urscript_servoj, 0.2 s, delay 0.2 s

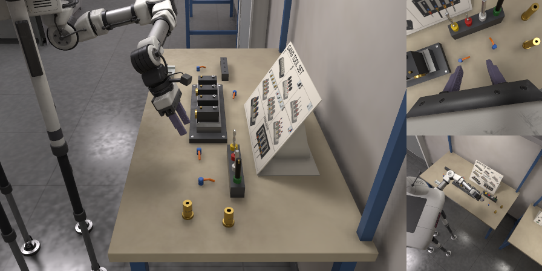R joints 19 104 93 105 104 81 -95, 466 -531 1006, 35 -29 -89, -54 -84 6, 54. Torso joints 675. Base. Camera 122 -1378 1610, 35 74 -57, 90 -44 0
servoj([0.3402, 1.8123, 1.6279, 1.8379, 1.8221, 1.4194, -1.6610])
rq_move(129)
set_torso([0.675])
set_base([0.000, 0.000, 0.0000])

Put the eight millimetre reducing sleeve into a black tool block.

servoj([0.6689, 1.7934, 1.8078, 1.6734, 2.1737, 1.4081, -1.8368])
